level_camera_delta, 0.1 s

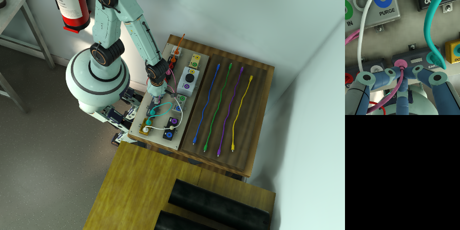R 25 1335 719, 3 100 -2, -89 1 -45, 4, tips 0 -11 146, 9 5 144, -8 4 146. Base. Camera 2196, 7 90 43, 100 -8 0

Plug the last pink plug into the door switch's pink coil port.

R498520504502500502496t500506497i495497498m506496496 B500500500
